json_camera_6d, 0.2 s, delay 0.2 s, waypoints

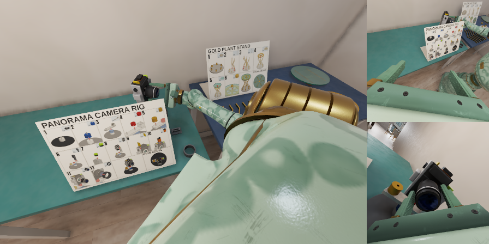R -152 -144 686, -97 -19 15, 14 -94 -31, 64. L -540 189 116, 23 -15 96, 94 27 -19, 110. Base. Head -54 50. Camera 620, 0 -64 -77
{"right": {"position": [-0.152, -0.144, 0.686], "rotation": [-0.194, 0.279, -0.940, 0.136, -0.942, -0.308], "gripper": 0.064}, "left": {"position": [-0.540, 0.189, 0.116], "rotation": [0.229, -0.953, -0.200, 0.945, 0.267, -0.190], "gripper": 0.110}, "base": [0.000, 0.000, 0.000], "head": [-0.948, 0.881]}

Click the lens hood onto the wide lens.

{"right": {"position": [-0.098, -0.129, 0.675], "rotation": [-0.194, 0.286, -0.938, 0.129, -0.941, -0.313], "gripper": 0.064}, "left": {"position": [-0.540, 0.189, 0.116], "rotation": [0.231, -0.952, -0.201, 0.945, 0.269, -0.186], "gripper": 0.110}, "base": [-0.001, 0.000, -0.001], "head": [-0.948, 0.881]}
